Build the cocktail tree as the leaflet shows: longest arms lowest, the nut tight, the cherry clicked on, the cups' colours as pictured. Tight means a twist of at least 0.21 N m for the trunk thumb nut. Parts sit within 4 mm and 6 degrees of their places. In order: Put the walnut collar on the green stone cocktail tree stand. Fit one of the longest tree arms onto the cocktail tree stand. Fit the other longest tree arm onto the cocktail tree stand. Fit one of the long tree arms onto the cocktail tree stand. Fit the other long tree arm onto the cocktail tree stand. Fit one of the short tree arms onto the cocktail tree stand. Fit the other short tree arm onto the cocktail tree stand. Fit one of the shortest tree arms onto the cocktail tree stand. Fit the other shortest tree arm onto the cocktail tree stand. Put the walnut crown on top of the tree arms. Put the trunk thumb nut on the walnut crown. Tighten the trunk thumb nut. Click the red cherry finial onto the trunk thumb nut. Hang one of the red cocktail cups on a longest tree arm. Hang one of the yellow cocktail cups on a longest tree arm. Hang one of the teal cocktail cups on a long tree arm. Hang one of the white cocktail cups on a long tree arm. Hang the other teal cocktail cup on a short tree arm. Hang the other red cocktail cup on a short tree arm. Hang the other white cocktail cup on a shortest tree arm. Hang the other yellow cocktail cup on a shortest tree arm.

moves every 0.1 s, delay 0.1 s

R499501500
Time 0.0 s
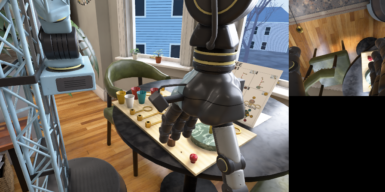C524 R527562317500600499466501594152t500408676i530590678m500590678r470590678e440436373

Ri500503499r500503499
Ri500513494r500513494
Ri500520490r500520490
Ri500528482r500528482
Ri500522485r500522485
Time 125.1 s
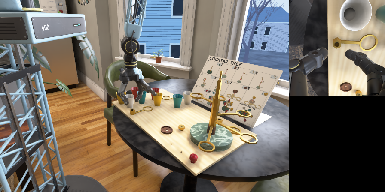C524 R485603470500600499583500555037t500469676i530625657m500529678r470625657e498419461

hold
hold
R500501497
hold
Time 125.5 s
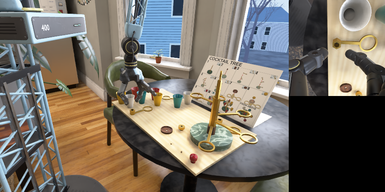C524 R485603470500600500583500555037t500469676i530625657m500529678r470625657e499419460

R500501496
R500502496
hold
hold
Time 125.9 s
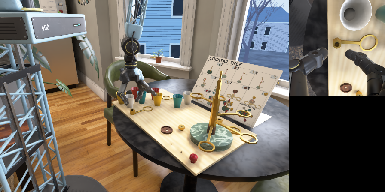C524 R485603469500600500583500555037t500469676i530625657m500529678r470625657e499419459

hold
R500506497
R500512498
R500519498
R499524498
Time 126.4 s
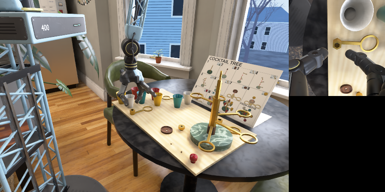C524 R485605469500600500583500555037t500469676i530625657m500529678r470625657e500421460

R500525498
R500522498
R500516498
R499510498
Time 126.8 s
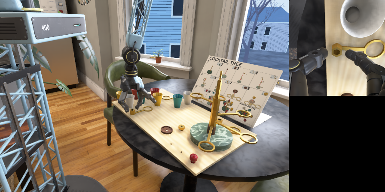C524 R485615470500600500583500556037t500469676i530625657m500529678r470625657e504431462

R499505497
hold
hold
hold
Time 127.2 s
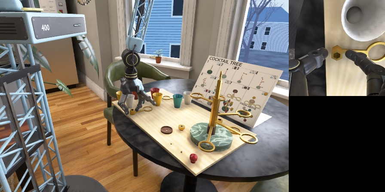C524 R485617470500600500583500556037t500469676i530625657m500529678r470625657e505434462

Rt500504500m500497500
Rt500507500m500494500
Rt500510500m500491500
Rt500502499m500497499
Rt500510497i500496503m500485495r500495504
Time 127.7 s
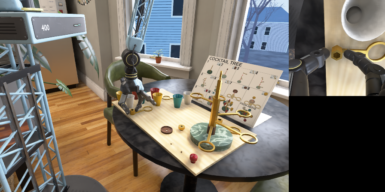C524 R485617470500600500583500556027t500474676i530625657m500524678r470625657e505434462

Rt500502500i500500499m500499500r500499500
Rt500501500i500501499
Rt500509497i500498502m500487496r500499502
Rt500518493i500495504m500473488r500496503
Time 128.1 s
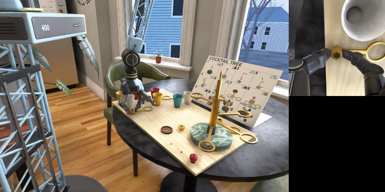C524 R485617470500600500583500556022t500476676i530623658m500521678r470623658e505434462

Rt500522490i500493506m500467483r500493506
Rt500521491i500492506m500469485r500492506
Rt500521491i500492506r500492506
Ri500492506r500492505
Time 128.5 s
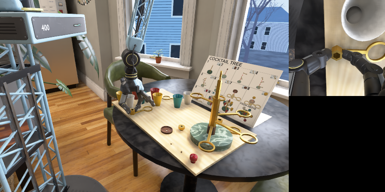C524 R485617470500600500583500556017t500478675i530617663m500519677r470617663e505434462

Ri500492505r500492505
R500500498t500520492i500492505r500492505
R500497498i500492505r500492505
R501490497500499500500i500492505r500492504
